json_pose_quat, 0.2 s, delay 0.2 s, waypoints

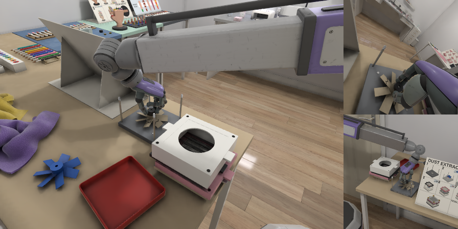R 733 49 820, 0 0 -100, -57 -82 0, 21, tips 15 28 122, 24 64 123, 6 65 123, -8 31 78, -18 32 70. Base. Camera 391 517 1216, 40 -71 -58, -85 -52 5
{"arm": {"position": [0.733, 0.049, 0.820], "rotation": [0.000, 0.955, -0.297, -0.001], "gripper": 0.021, "thumb": [0.015, 0.028, 0.122], "index": [0.024, 0.064, 0.123], "middle": [0.006, 0.065, 0.123], "ring": [-0.008, 0.031, 0.078], "little": [-0.018, 0.032, 0.070]}, "base": [0.000, 0.000, 0.000]}

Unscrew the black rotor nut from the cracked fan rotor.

{"arm": {"position": [0.734, 0.050, 0.821], "rotation": [0.001, 0.975, -0.221, -0.002], "gripper": 0.003, "thumb": [0.017, 0.044, 0.117], "index": [0.023, 0.056, 0.121], "middle": [0.006, 0.058, 0.120], "ring": [-0.008, 0.030, 0.073], "little": [-0.016, 0.031, 0.066]}}
